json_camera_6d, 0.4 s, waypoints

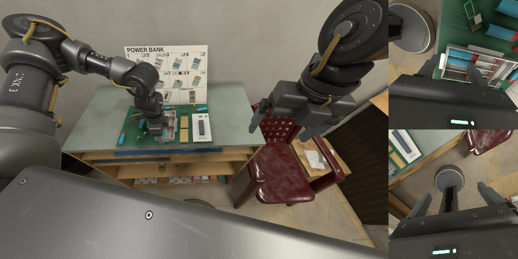R 203 6 314, 0 58 81, 98 17 -12, 110. L -152 21 612, 0 56 83, -5 -83 56, 71. Base. Camera 1430, 0 -58 -81
{"right": {"position": [0.203, 0.006, 0.314], "rotation": [0.210, -0.796, 0.568, 0.978, 0.172, -0.122], "gripper": 0.110}, "left": {"position": [-0.152, 0.021, 0.612], "rotation": [-0.999, 0.044, -0.027, -0.051, -0.826, 0.562], "gripper": 0.071}, "base": [0.000, 0.000, 0.000]}

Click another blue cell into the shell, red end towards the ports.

{"right": {"position": [0.203, 0.004, 0.316], "rotation": [0.210, -0.795, 0.569, 0.978, 0.171, -0.122], "gripper": 0.110}, "left": {"position": [-0.152, 0.021, 0.613], "rotation": [-0.999, 0.042, -0.027, -0.050, -0.814, 0.579], "gripper": 0.071}, "base": [0.000, 0.000, 0.000]}
